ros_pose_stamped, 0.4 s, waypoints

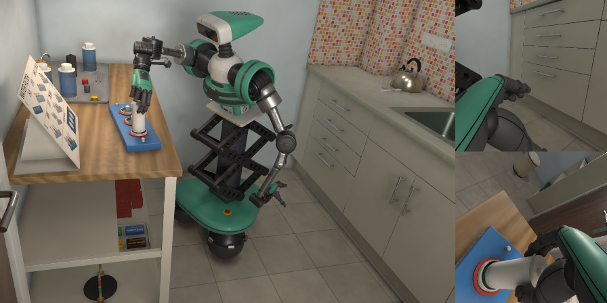R 634 137 980, 25 -9 -97, 29 96 -1, 40, tips 15 18 124, 23 73 125, 6 74 125, -10 43 56, -22 42 51. L -112 350 433, -77 32 -55, 60 63 -48, 96, tips 15 12 123, 21 -106 124, 4 -106 125, -13 -107 122, -28 -104 102. Base. Camera 1311 1298 1532, -63 -62 -47, -74 66 12
right_pose: {position: {x: 0.6341, y: 0.1368, z: 0.9804}, orientation: {x: 0.145, y: 0.981, z: -0.024, w: 0.129}}
right_gripper: {position: 0.0404}
right_thumb: {thumb_x: 0.0153, thumb_y: 0.0179, thumb_z: 0.1244}
right_index: {index_x: 0.0233, index_y: 0.0728, index_z: 0.1254}
right_middle: {middle_x: 0.0057, middle_y: 0.0738, middle_z: 0.1252}
right_ring: {ring_x: -0.0100, ring_y: 0.0431, ring_z: 0.0558}
right_little: {little_x: -0.0219, little_y: 0.0419, little_z: 0.0506}
left_pose: {position: {x: -0.1121, y: 0.3503, z: 0.4330}, orientation: {x: -0.424, y: -0.772, z: 0.054, w: 0.471}}
left_gripper: {position: 0.0960}
left_thumb: {thumb_x: 0.0151, thumb_y: 0.0120, thumb_z: 0.1231}
left_index: {index_x: 0.0211, index_y: -0.1057, index_z: 0.1242}
left_middle: {middle_x: 0.0040, middle_y: -0.1062, middle_z: 0.1253}
left_ring: {ring_x: -0.0125, ring_y: -0.1069, ring_z: 0.1215}
left_little: {little_x: -0.0281, little_y: -0.1044, little_z: 0.1022}
base: {forward: 0.0000, left: 0.0000, turn_left: 0.000}

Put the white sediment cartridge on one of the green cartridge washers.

right_pose: {position: {x: 0.6341, y: 0.1369, z: 0.9638}, orientation: {x: 0.145, y: 0.981, z: -0.024, w: 0.130}}
right_gripper: {position: 0.0256}
right_thumb: {thumb_x: 0.0164, thumb_y: 0.0408, thumb_z: 0.1194}
right_index: {index_x: 0.0227, index_y: 0.0613, index_z: 0.1226}
right_middle: {middle_x: 0.0062, middle_y: 0.0624, middle_z: 0.1215}
right_ring: {ring_x: -0.0103, ring_y: 0.0425, ring_z: 0.0561}
right_little: {little_x: -0.0212, little_y: 0.0411, little_z: 0.0513}
left_pose: {position: {x: -0.1122, y: 0.3504, z: 0.4330}, orientation: {x: -0.424, y: -0.772, z: 0.054, w: 0.471}}
